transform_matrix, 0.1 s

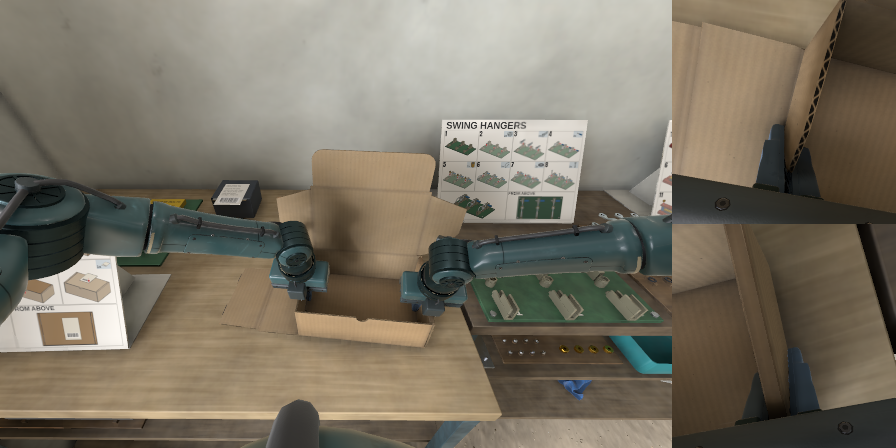R 442 -232 24, 28 -6 -96, -22 -97 0, 9. L 506 12 17, 22 -5 -97, -22 -97 0, 3. Base. Camera 113 -10 539, 77 -9 -63, -12 -99 0
right matrix: 0.934 -0.223 0.279 0.442 -0.214 -0.975 -0.062 -0.232 0.285 -0.002 -0.958 0.024; gripper: 0.009
left matrix: 0.949 -0.224 0.223 0.506 -0.217 -0.975 -0.053 0.012 0.229 0.002 -0.973 0.017; gripper: 0.003
base: 0.000 0.000 0.000

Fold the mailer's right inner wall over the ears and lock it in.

right matrix: 0.933 -0.225 0.280 0.439 -0.218 -0.974 -0.057 -0.249 0.286 -0.008 -0.958 0.024; gripper: 0.008
left matrix: 0.950 -0.225 0.216 0.500 -0.220 -0.974 -0.051 -0.001 0.222 0.001 -0.975 0.007; gripper: 0.000
base: 0.000 0.000 0.001
